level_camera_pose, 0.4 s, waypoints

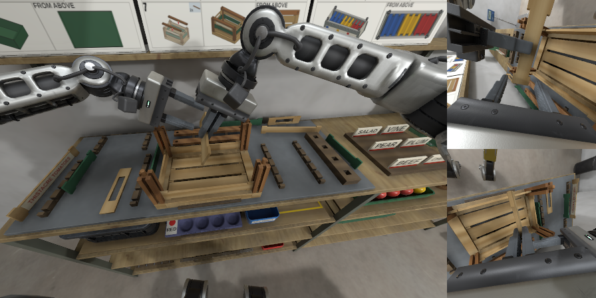R -42 218 276, -49 87 -6, -86 -49 -12, 5. L -77 213 338, 86 50 11, -50 87 -6, 56. Base. Camera 426, 0 70 71, 100 0 0
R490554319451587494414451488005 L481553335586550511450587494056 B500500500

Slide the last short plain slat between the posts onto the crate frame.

R492552320454589495412454488000 L469552331579561502440579487056
